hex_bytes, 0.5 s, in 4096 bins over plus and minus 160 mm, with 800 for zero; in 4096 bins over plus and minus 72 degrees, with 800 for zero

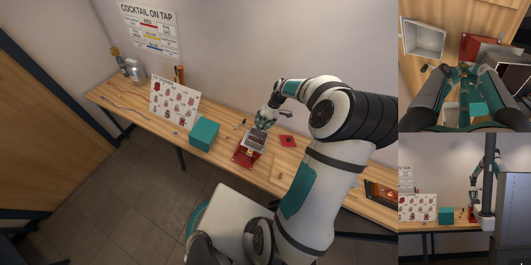R 367 635 470, -7 99 -13, -95 -11 -28, 12, tips 0 -15 147, 14 -5 147, 8 11 147, -8 11 147, -13 -4 147. Base. Camera 840, 0 83 55, 100 0 0

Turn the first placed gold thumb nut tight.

7F57F88787F98033F8EC1800800800800800800800800800800800800800800800800800800
